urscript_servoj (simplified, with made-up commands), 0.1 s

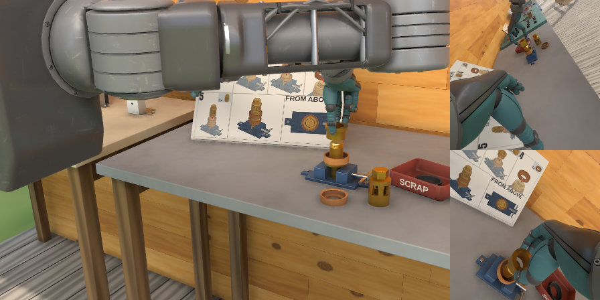R joints 90 50 -100 93 61 -52 51, 649 -239 132, 1 0 -100, 100 8 1, 41, tips 15 18 124, 24 74 125, 6 75 125, -10 43 56. L joints 60 39 -48 79 88 -79 -44, 614 190 170, 0 -1 -100, -29 96 -1, 96, tips 15 12 123, 21 -106 124, 4 -106 125, -13 -107 122. Torso joints 373. Base. Camera -390 -657 483, 77 53 -34, 56 -83 -4
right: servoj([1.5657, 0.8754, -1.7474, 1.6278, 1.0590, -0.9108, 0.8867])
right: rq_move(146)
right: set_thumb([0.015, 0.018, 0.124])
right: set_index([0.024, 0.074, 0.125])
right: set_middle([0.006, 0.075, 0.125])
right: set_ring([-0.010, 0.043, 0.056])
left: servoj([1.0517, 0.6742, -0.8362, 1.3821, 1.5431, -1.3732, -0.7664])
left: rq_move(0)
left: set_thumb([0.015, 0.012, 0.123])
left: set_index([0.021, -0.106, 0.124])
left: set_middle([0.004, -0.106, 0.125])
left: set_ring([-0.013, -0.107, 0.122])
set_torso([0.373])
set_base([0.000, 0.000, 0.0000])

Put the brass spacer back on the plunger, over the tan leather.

right: servoj([1.5525, 0.8758, -1.7496, 1.6215, 1.0486, -0.8983, 0.8886])
right: rq_move(186)
right: set_thumb([0.017, 0.039, 0.120])
right: set_index([0.023, 0.064, 0.124])
right: set_middle([0.006, 0.066, 0.123])
set_base([0.000, 0.000, 0.0003])
